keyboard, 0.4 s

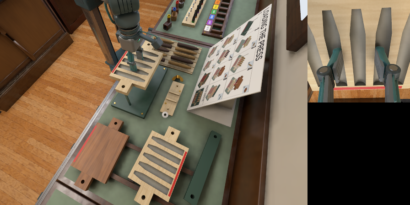R -84 407 383, 0 100 0, -39 0 -92, 45. Base. Camera 580, -4 89 45, 100 4 0

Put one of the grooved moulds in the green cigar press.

> a1 f34 s2 x10
